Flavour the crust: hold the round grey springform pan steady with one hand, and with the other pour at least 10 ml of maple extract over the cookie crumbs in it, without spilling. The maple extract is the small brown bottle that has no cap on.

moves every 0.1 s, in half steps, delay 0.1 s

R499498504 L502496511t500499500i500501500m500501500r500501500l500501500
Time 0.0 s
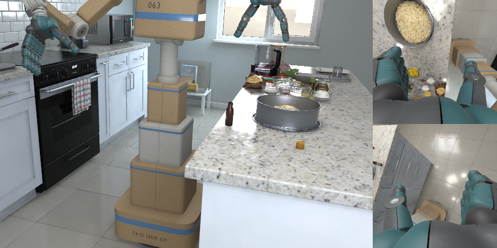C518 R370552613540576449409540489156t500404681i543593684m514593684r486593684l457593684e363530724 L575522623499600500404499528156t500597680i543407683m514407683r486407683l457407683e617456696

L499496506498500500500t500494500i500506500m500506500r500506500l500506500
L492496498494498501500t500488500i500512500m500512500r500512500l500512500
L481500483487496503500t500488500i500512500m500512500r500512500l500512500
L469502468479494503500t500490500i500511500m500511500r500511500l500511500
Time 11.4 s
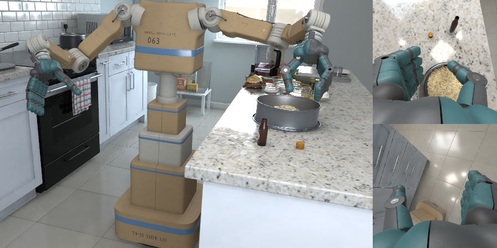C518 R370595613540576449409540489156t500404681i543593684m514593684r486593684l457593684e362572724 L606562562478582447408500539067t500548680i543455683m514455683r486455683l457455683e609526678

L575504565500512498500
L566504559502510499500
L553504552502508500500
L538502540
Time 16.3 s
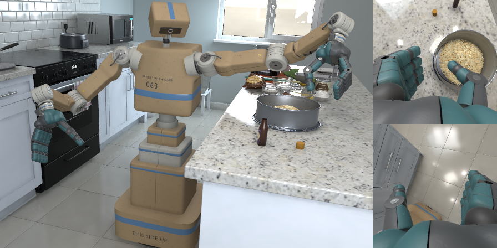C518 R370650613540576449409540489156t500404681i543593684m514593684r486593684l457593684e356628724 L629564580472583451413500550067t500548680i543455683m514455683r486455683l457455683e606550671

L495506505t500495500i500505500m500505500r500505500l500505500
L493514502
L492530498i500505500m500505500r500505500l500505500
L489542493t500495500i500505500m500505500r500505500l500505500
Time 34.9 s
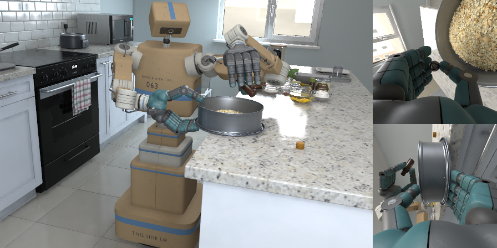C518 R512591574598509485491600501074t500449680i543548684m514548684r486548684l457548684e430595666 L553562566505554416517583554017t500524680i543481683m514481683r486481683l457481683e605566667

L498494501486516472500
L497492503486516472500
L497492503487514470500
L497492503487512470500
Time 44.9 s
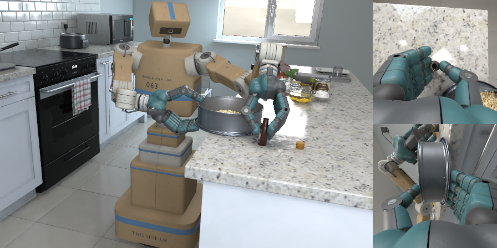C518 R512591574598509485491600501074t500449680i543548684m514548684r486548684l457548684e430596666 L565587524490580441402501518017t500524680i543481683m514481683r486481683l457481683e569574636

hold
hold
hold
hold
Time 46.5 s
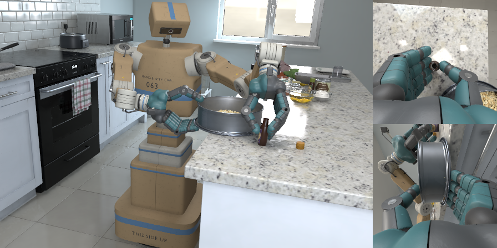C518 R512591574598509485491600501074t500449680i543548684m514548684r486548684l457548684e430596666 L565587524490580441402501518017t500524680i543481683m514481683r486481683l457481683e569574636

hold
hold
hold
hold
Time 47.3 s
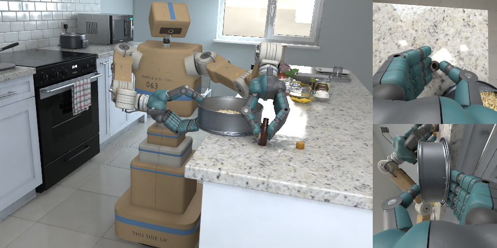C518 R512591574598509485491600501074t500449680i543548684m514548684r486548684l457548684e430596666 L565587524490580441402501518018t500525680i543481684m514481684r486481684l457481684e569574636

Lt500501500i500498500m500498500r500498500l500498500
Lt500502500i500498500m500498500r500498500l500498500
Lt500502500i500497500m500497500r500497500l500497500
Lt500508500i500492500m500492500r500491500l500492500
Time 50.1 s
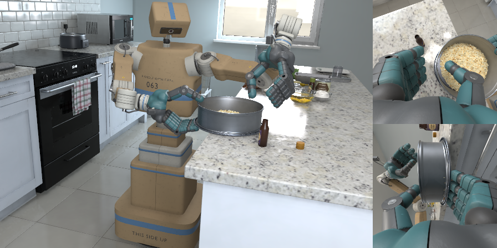C518 R512591575598509485491600501074t500449680i543548684m514548684r486548684l457548684e430596666 L568567554465582454421501561051t500540680i543463684m514463684r486463684l457463684e588565648

L501500515
hold
hold
hold
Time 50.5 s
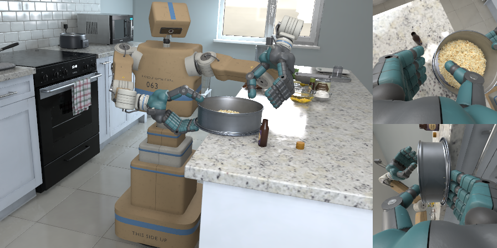C518 R512591575599509485491600501074t500449680i543548684m514548684r486548684l457548684e430596666 L569568556463582455422500563051t500540680i543463684m514463684r486463684l457463684e591565651

hold
L497504503t500496500i500505500m500505500r500505500l500505500
L496512501t500495500i500506500m500506500r500506500l500506500
L492522498t500495500i500506500m500506500r500506500l500506500
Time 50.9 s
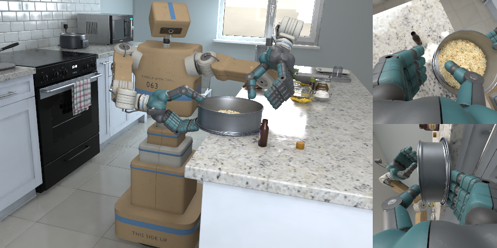C518 R512591575598509485491600501074t500449680i543548684m514548684r486548684l457548684e430596666 L569569556463582455422499563048t500539680i543465684m514465684r486465684l457465684e591566651

L491530496499498498500t500495500i500506500m500506500r500506500l500506500
L491536494t500495500i500506500m500506500r500506500l500506500
L491536494t500495500i500506500m500506500r500506500l500506500
L491530496t500495500i500506500m500506500r500506500l500506500
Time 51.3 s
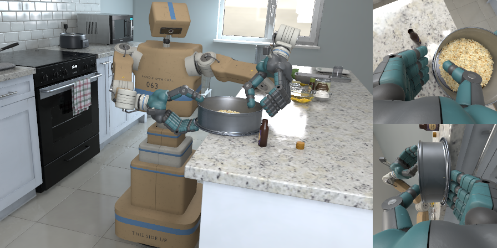C518 R512591575598509485491600501074t500449680i543548684m514548684r486548684l457548684e430596666 L567576554465582455421500562036t500534680i543472684m514472684r486472684l457472684e592570652

L492526498t500495500i500506500m500506500r500506500l500506500
L496520499t500495500i500506500m500506500r500506500l500506500
L496514501t500495500i500506500m500506500r500506500l500506500
L496506501t500495500i500506500m500506500r500506500l500506500
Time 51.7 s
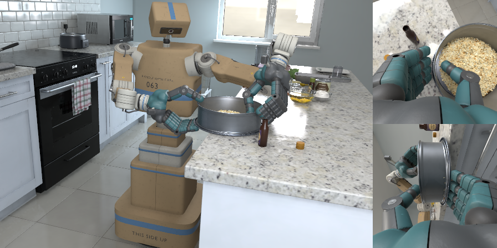C518 R512591575598509485491600501074t500449680i543548684m514548684r486548684l457548684e430596666 L566583552465582455421500562024t500529680i543479684m514479684r486479684l457479684e593573652

L497502503t500495500i500506500m500506500r500506500l500506500
Lt500495500i500506500m500506500r500506500l500506500
Lt500495500i500506500m500506500r500506500l500506500
L499496504t500495500i500506500m500506500r500506500l500506500
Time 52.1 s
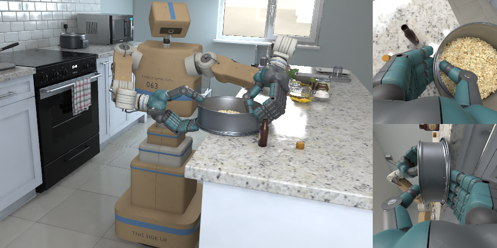C518 R512591575598509485491600501074t500449680i543548684m514548684r486548684l457548684e430596666 L565584552465582455421500562012t500524680i543486684m514486684r486486684l457486684e593574652

Lt500495500i500505500m500505500r500505500l500505500
Lt500495500r500500499
Lt500495500
Lt500495500
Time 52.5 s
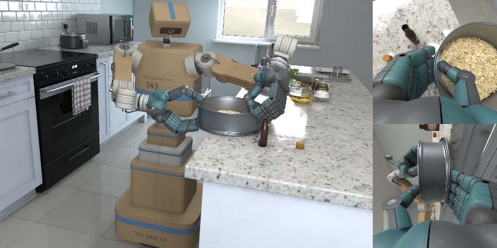C518 R512591575598509485491600501073t500449680i543548684m514548684r486548684l457548684e430596666 L566584552465582455421500562003t500519680i543491684m514491684r486490684l457491684e593574652

Lt500495500
Lt500495500
Lt500498499i500502499m500502499r500502499l500502499
Lt500492497i500505498m500505498r500506498l500505498
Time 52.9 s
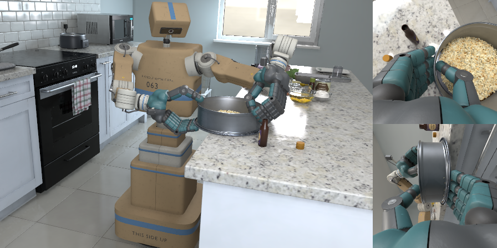C518 R511591575598509485491600501073t500449680i543548684m514548684r486548684l457548684e430596666 L565584552465582455422501562000t500515681i543490684m514490684r486490684l457490684e593574652

Lt500486493i500508496m500508496r500509496l500508496
Lt500483492i500509496m500509496r500510496l500509496
hold
Rt500507500i500497500m500497500r500497500l500497500 L499494506500500500500i500509497m500509497l500509497
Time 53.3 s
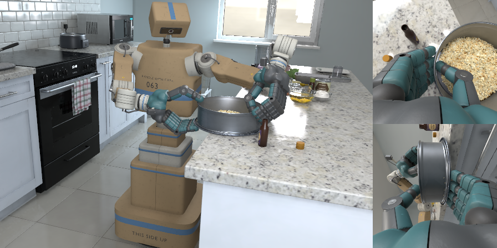C518 R511591575599509485491600501073t500449680i543548684m514548684r486548684l457548684e430596666 L565584552465582455422501562000t500514680i543492683m514492683r486492683l457492683e593574652

Rt500499500i500499500m500499500r500499500l500499500
Ri500501500m500501500r500501500l500501500 Lm500508497
Rt500498500i500502500m500502500r500502500l500502500
Rt500498500i500502500m500502500r500502500l500502500
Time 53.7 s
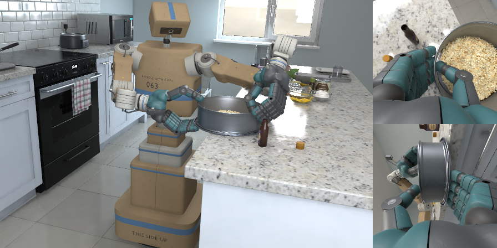C518 R511591575599509485491600501077t500447680i543550684m514550684r486550684l457550684e430596666 L566584552465582455422501562000t500514680i543492684m514492684r486492684l457492684e593574652

Rt500497500i500503500m500503500r500503500l500503500
Rt500492500i500508500m500508500r500509500l500509500
Rt500487500i500513500m500513500r500513500l500514500
Rt500485500i500514500m500514500r500514500l500514500
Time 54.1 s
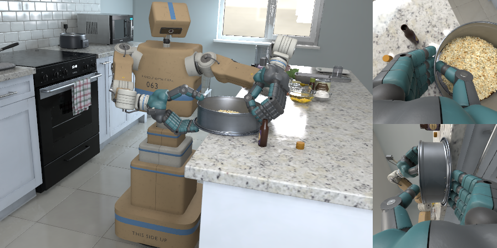C518 R512590575599508485492600501086t500444681i543555684m514555684r486555684l457555684e430596666 L565584552465582455422501562000t500514680i543492684m514492684r486492684l457492684e593574652

Rt500488500
hold
hold
hold
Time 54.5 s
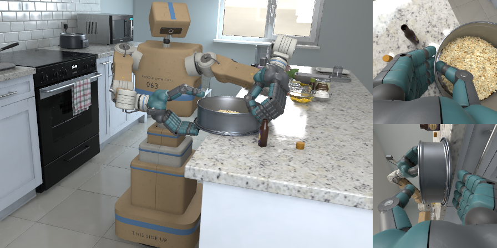C518 R512591575599508485492600501109t500431681i543567684m514567684r486567684l457567684e430596666 L565584552465582455422501562000t500514680i543492684m514492684r486492684l457492684e593574652

hold
hold
hold
R496496509 L501494504
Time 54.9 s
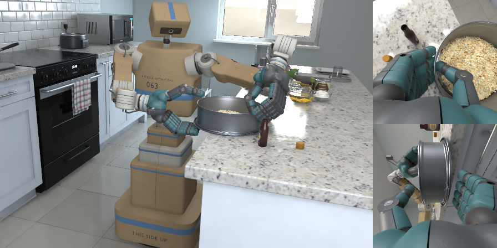C518 R512591575599508485492600501111t500430681i543567684m514567684r486567684l457567684e430596666 L565584552465582455422501562000t500514680i543492684m514492684r486492684l457492684e593574652

R489494510 L504494507
R477494511 L512494509500498500500
R466494512 L521494513
R456494512 L531494516500496500500
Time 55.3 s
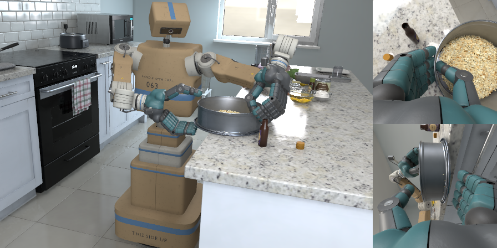C518 R508590575599508485492600501111t500430681i543567684m514567684r486567684l457567684e428597667 L567584553465582455422501562000t500515680i543493684m514493684r486493684l457493684e593574653

R448492512500500500500 L541494518
R441494513 L550494522500496500500
R441494513 L559496527500496500500
R443494513 L565496530500496500500
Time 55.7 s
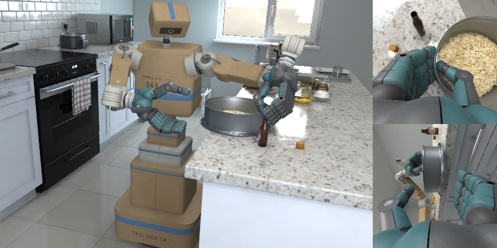C518 R496590576598509485491600501111t500430681i543567684m514567684r486567684l457567684e422602668 L576584556466582454420500560000t500515680i543493684m514493684r486493684l457493684e598572658

R443496513 L566496532500496500500
R447498514 L566496532500496500500
R452496511 L568496533
R463496510 L568496533500498498500
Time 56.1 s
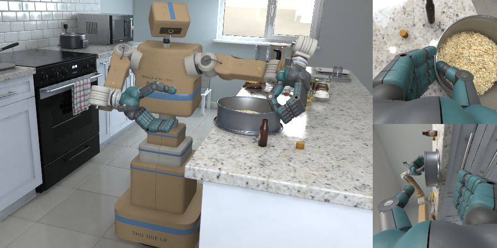C518 R485590578598509485491600501111t500430681i543567684m514567684r486567684l457567684e415605669 L590584561467582453418499557000t500515680i543493684m514493684r486493684l457493684e605566667

R473498508 L568496533500496498500
R488496507 L566496534
R495496505 L565498536500498500500
L563498536500496500500
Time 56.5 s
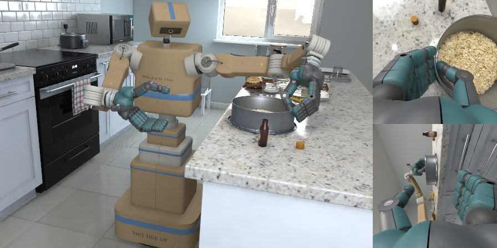C518 R480590579599508485492600501111t500430681i543567684m514567684r486567684l457567684e411606670 L604584567468582453416499554000t500516680i543493684m514493684r486493684l457493684e609560675

L564498534
L558498533500498498500
L550498531500498498500
L540498528
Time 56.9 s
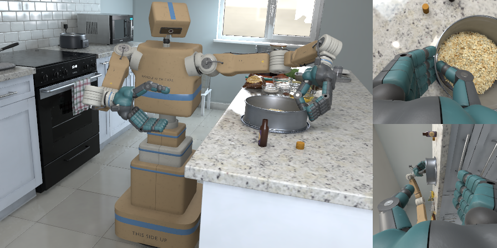C518 R480590579599509485492600501111t500430681i543567684m514567684r486567684l457567684e411606670 L617584572470582452414498551000t500516680i543493684m514493684r486493684l457493684e611556679

L531498526500500498500
L522498522
L512498517500500498500
L505498514
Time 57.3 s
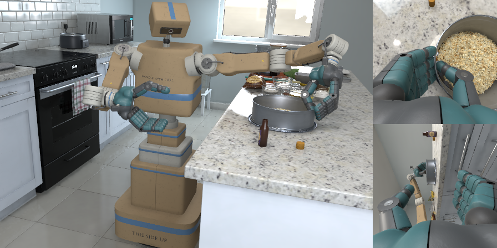C518 R480590579599509485492600501111t500430681i543567684m514567684r486567684l457567684e411606670 L624584575470582452414498550000t500516680i543493684m514493684r486493684l457493684e611554680

hold
hold
hold
hold
